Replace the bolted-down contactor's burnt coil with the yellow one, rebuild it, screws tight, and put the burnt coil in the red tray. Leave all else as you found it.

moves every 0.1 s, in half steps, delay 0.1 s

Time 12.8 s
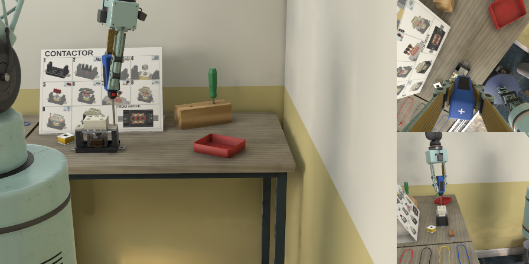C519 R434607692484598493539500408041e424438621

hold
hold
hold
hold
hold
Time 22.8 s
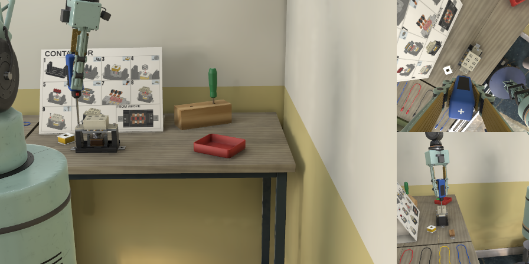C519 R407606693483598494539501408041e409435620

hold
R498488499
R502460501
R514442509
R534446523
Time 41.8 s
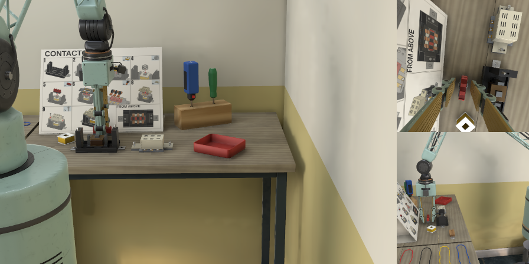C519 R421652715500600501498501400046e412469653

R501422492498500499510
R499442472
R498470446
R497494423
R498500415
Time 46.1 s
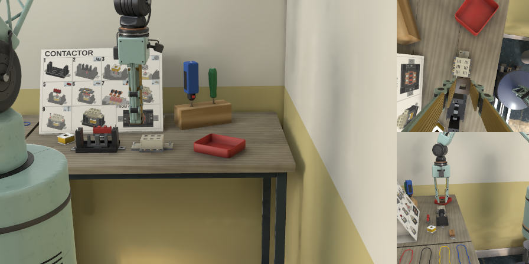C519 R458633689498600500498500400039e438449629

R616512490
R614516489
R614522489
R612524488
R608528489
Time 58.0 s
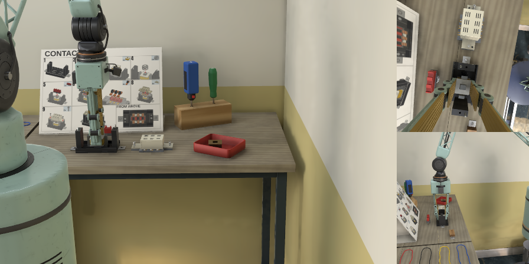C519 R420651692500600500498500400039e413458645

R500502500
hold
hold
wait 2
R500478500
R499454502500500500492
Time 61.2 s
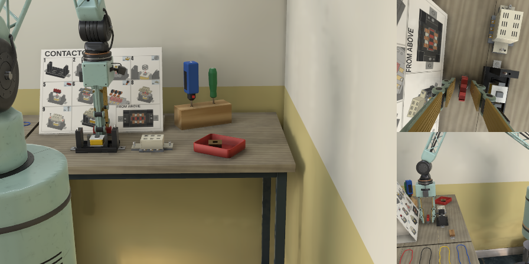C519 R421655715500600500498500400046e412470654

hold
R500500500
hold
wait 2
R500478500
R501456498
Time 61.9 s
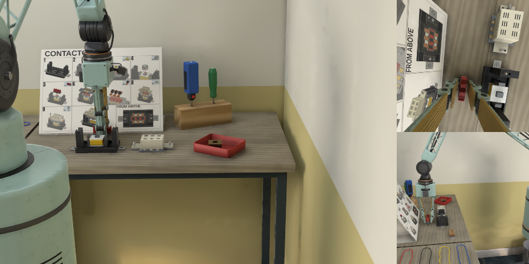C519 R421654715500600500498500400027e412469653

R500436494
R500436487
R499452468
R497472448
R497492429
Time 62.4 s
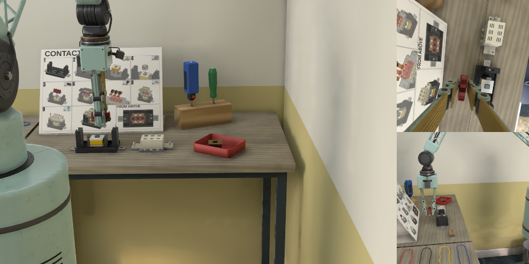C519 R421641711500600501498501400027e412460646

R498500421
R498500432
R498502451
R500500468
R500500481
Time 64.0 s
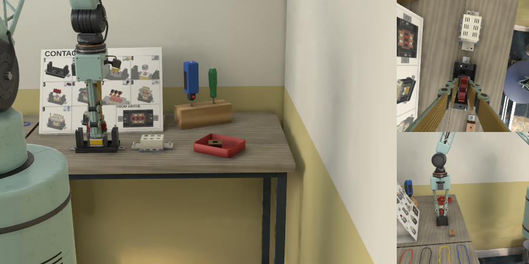C519 R420645693500600500498500400027e412454641

hold
hold
R500502500500500500519
hold
hold
hold
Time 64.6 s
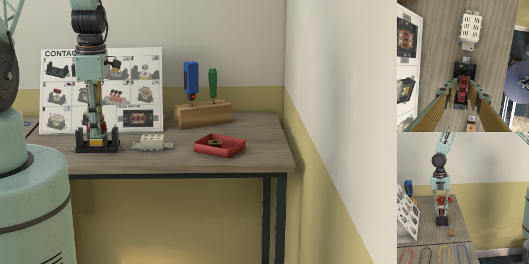C519 R420645693500600500498500400045e412455641

hold
hold
R500472500
R503446499500500500540
R516432497500500500540
R534444499500500500540
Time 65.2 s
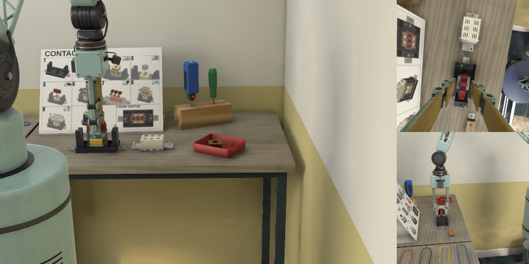C519 R421640693500600500498500400046e412451638

R568468500499500502537
R594490497
R611510498
R611516497
R607522497
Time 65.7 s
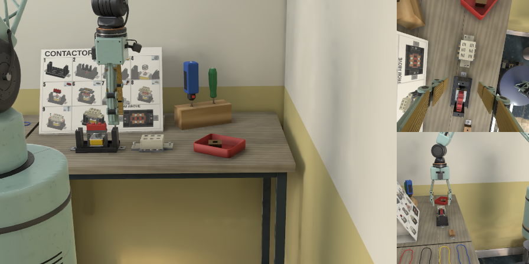C519 R442633692498600500498500400090e428449632

R598528498
R575526499499500496500
R551520499
R530512500
R517508500
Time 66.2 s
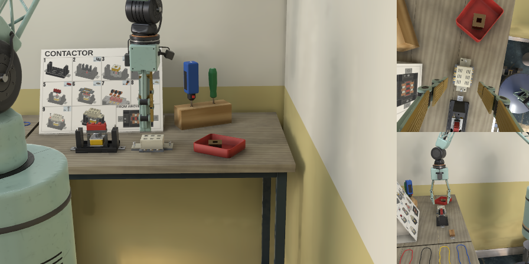C519 R461639692498600500498500400090e439454634

R508504501
hold
hold
hold
R500520500
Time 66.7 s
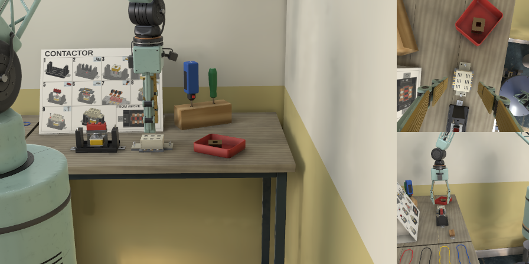C519 R463640692500600500498500400090e440455634

R502542501
R502558501
R502558501
R501552498
R500544500
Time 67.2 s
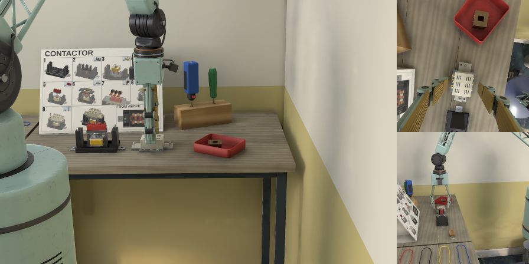C519 R463651692500600500498500400090e443464641

R500524500
hold
R500500500
R499500497500500500471
R500500500
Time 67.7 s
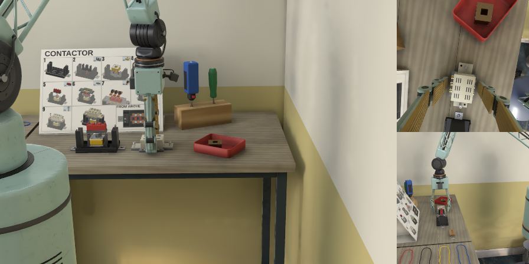C519 R463656692500600500498500400090e443466642

hold
hold
hold
hold
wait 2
R500480500
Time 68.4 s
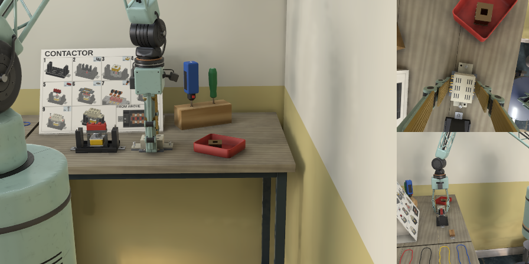C519 R463656692500600500498500400073e443466642

R500458500
R500428500
R498412499500500500500
R494408500
R485418499
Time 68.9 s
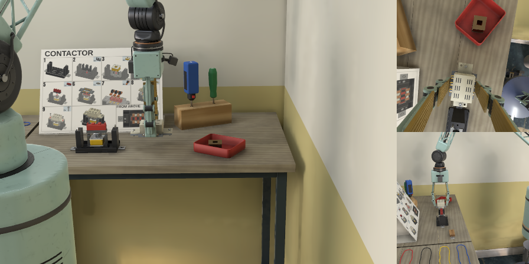C519 R463638692500600501498501400073e439454633

R463446502
R441468500
R416488503
R402496502
R395498504
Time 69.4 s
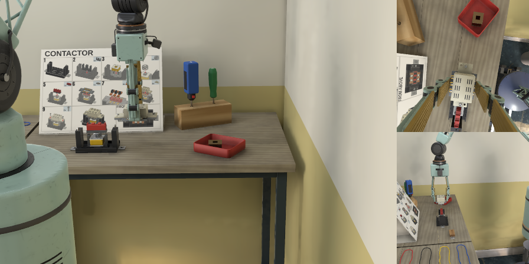C519 R449630692501600500498500400073e430447630

R396500502
R404498502
R417500501
R438500502
R459502503
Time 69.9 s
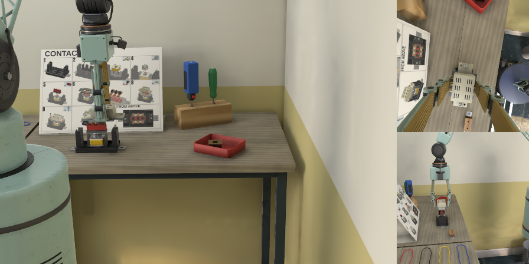C519 R423630692502600500498500400073e412445632

R478506501
R491508501
hold
hold
hold
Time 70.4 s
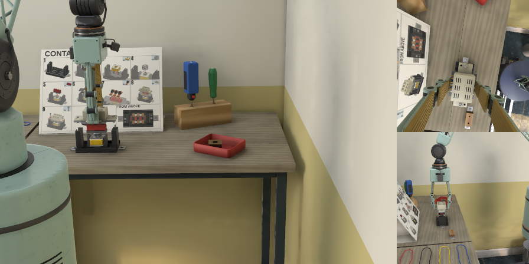C519 R420632693500600500498500400073e411446633

hold
R500500500
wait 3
R501506498
R501514498
R503520499
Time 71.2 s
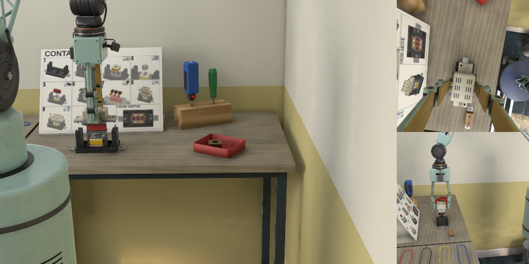C519 R420632693500600500498500400073e411446633

R501518498
R500516500
R500514500
R500514500
R500514500
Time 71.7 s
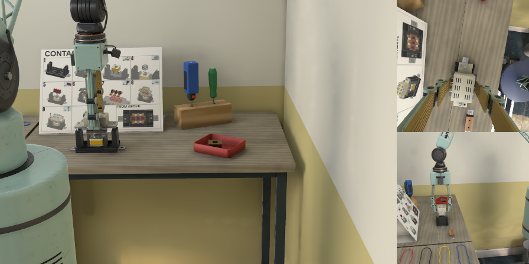C519 R421638692500600500498500400073e412450637

hold
R500502500
hold
hold
hold
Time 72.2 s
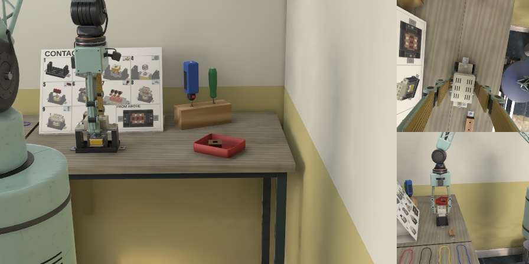C519 R421639692500600500498500400073e412450637

hold
hold
R498502499500500500517
hold
R500502500
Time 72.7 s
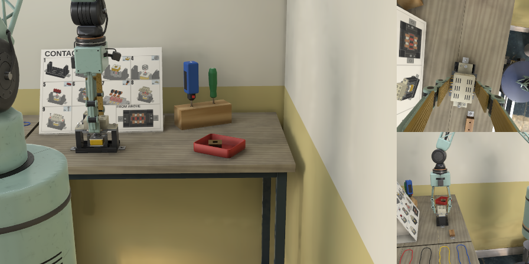C519 R420639692500600500498500400080e412451638

hold
hold
hold
R500474500
R502444501
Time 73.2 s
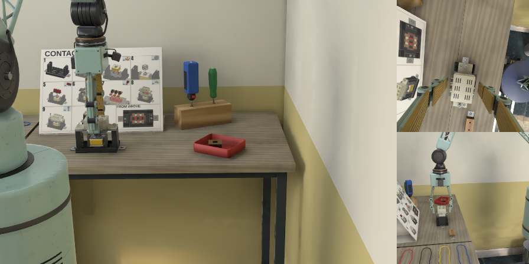C519 R421639692500600500498500400090e412451638

R507414505
R517408512499498502482
R538420530499492504500
R561436549499488504500
R578454563498488506500
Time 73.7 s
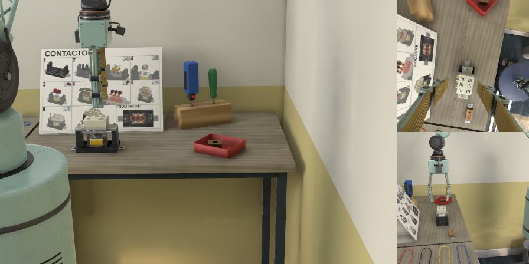C519 R428617698499600501503501400074e415440626

R581460564498488506500
R584462563498486506500
R583462565498486506500
R585460566501486504500
R585462566501488504500
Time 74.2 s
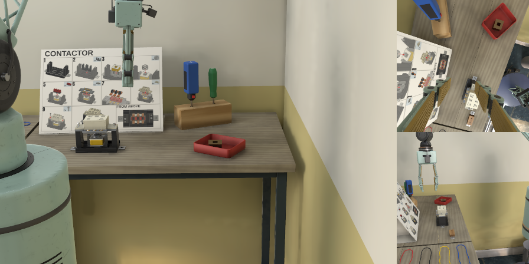C519 R449607715493600497515498401072e428447630

R583462565501488504500
R583464567501486504500
R583466565502486505500
R584468568502486505500
R587478566501488504500
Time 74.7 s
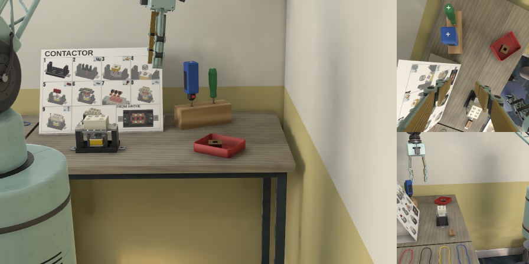C519 R467597729488599496525499403072e438456636

R586484568501488503500
R587492566501488503500
R580498562503488503500
R561504549503490503500
R543504534501494503500
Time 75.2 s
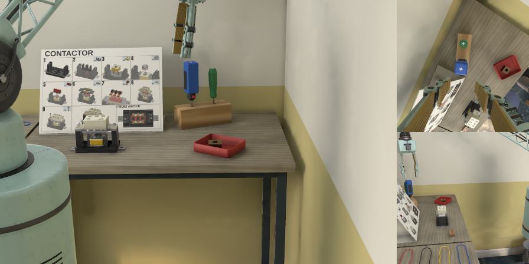C519 R490593747484598493537499407072e454482649

R526502522502496501500
R516504514
hold
R503502503
hold
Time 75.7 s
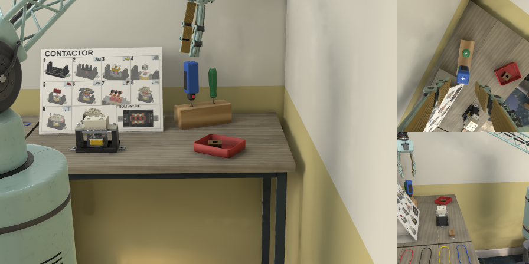C519 R493594750484598493538500408072e457488651

hold
R501526503
R502554505
R502586505
R502600505
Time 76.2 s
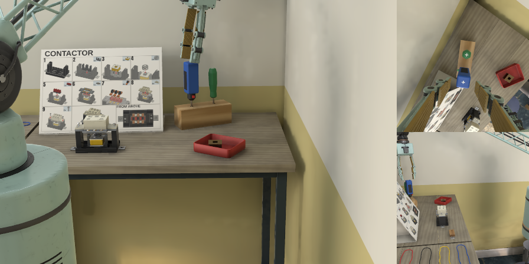C519 R494601751484598493538500408072e457490652

R502606505
R504608508
R503590503
R502570501
R505540491
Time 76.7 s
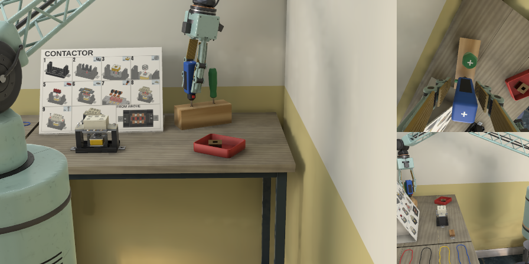C519 R494626752483598492539499408072e460503658

R508518484
R510500476
R510498478
R505500485
R502500494
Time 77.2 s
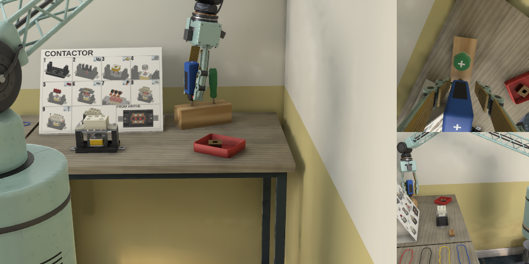C519 R496630747484598494538500408072e461500656

R494490511
R489482519
R487478519
R490480509
R494482504
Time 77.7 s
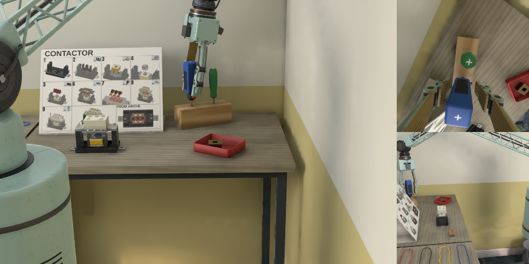C519 R494626750484598493538500408072e460501657

R495488502
R497494501
hold
hold
R500500500500500500460
R500500500500500500460
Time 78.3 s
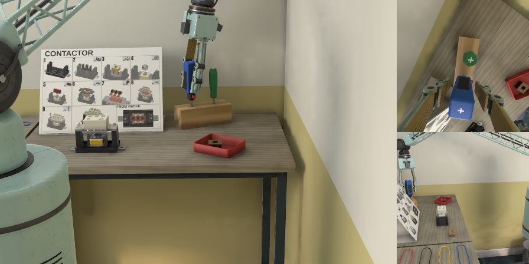C519 R494625750484598493538500408072e459500656

R500500500500500500460
R500500500500500500460
R500500500500500500470
hold
hold
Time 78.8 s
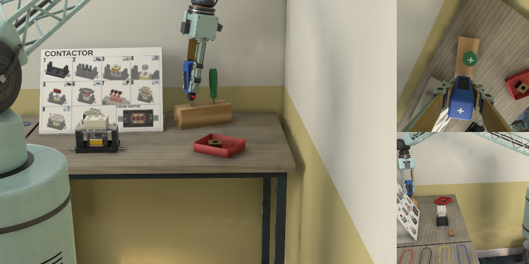C519 R494625750484598493538500408041e459500656

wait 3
R500472500
R500440500
R500402500
R497390497
R486398487
R470416470
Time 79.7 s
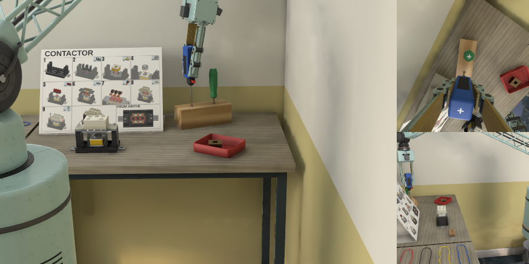C519 R494608750484599494538501408041e458492653

R448452450
R427478430
R418496420
R416498418
R416498418
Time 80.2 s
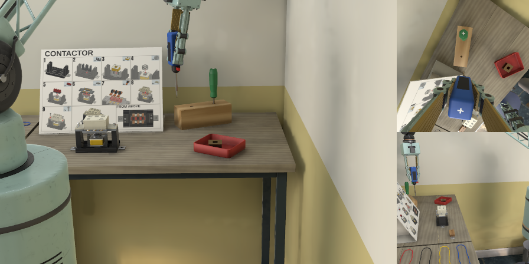C519 R477598734485599495538501408041e445463639

R416498420
R416498418
R418500418
R418500420
R418500420
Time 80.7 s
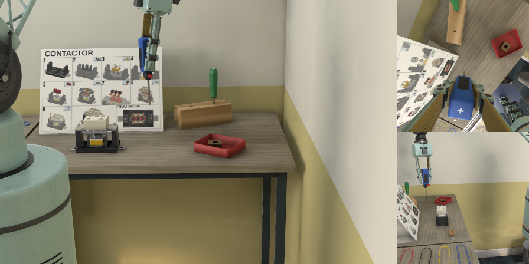C519 R458598715485599495538501408041e435448628

R419500423
R422500426
R439498443
R459498460
R478500478
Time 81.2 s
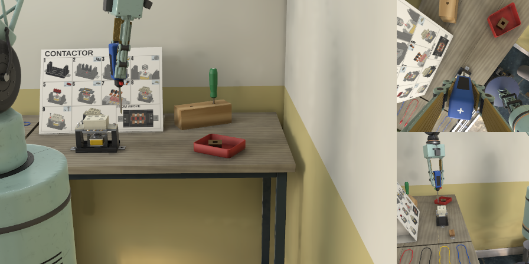C519 R438599696485599495538501408041e424435617

R488500487497498501500
hold
R498498499
hold
hold
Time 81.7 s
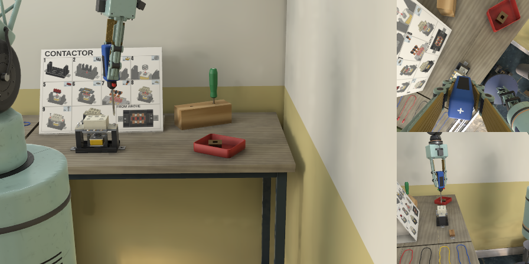C519 R434599692485599494539500408041e423434616

R499514502
R497530501
R497534501
R500522500
R500516500
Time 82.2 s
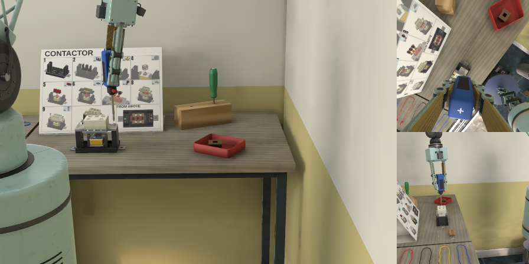C519 R434605693485599493539500408041e423437620

R500516500
R500512500
hold
hold
R498514499
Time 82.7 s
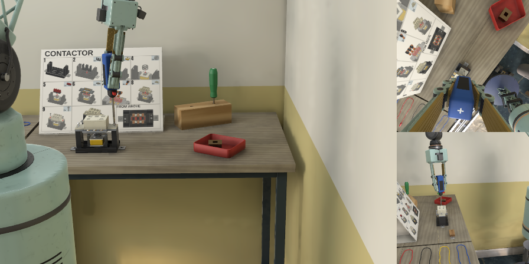C519 R434606693484599493539500408041e424437620

hold
hold
hold
hold
hold
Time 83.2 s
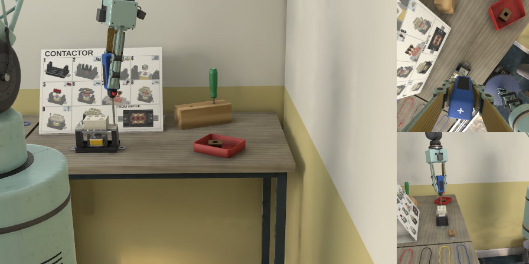C519 R434606693485599493539500408041e424438620

hold
hold
hold
R498512499
hold
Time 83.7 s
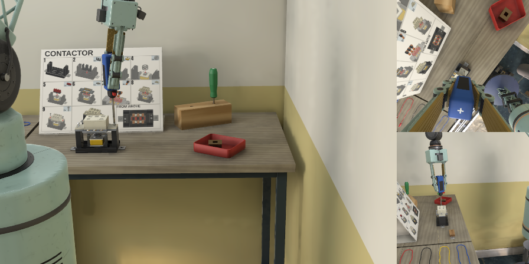C519 R434606693485599493539500408041e424438620

hold
hold
R501512498
hold
R500512500
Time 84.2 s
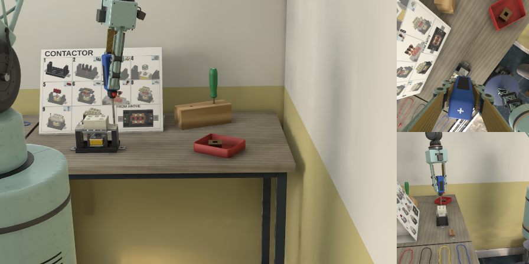C519 R434606693485599494539500408041e424438620

R498514499
hold
hold
hold
hold
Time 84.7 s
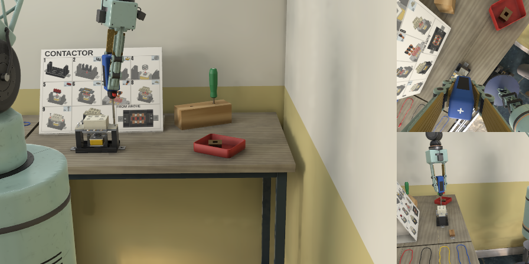C519 R434607693485599494539500408041e424438621

hold
hold
hold
hold
hold
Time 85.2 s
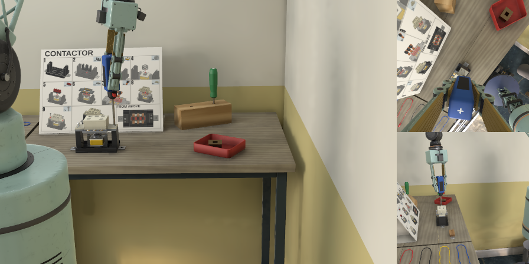C519 R434607693485599494540500408041e424438621

hold
R498510499500502500500
hold
R498512499
hold
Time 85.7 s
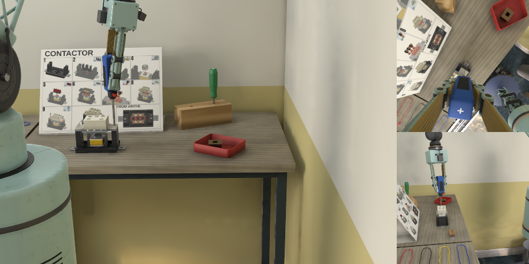C519 R434607693484598493541500409041e424438621

hold
hold
hold
R498488499
R496464499
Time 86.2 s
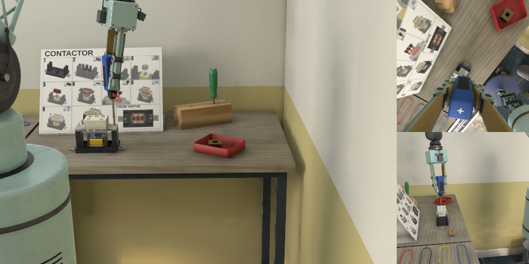C519 R434607693485599493541500409041e424438621

R485442499
R468426500
R442452501502502501500
R417494501
R406506501499500502500
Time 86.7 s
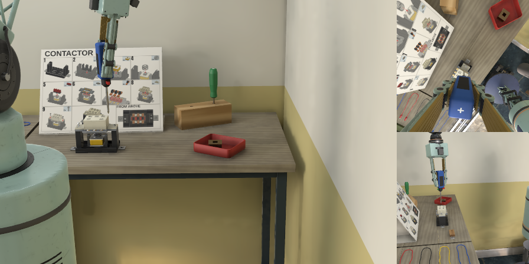C519 R428597693485599495539501408041e419432615

R413504501501500503500
R434504500
R456504499
R474500502
R485500501
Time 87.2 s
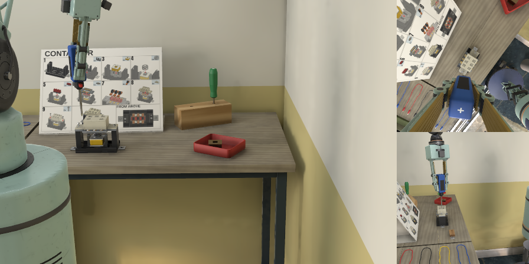C519 R408599693485599495539501408041e408431615

R494498500501500503500
hold
hold
hold
R501516503
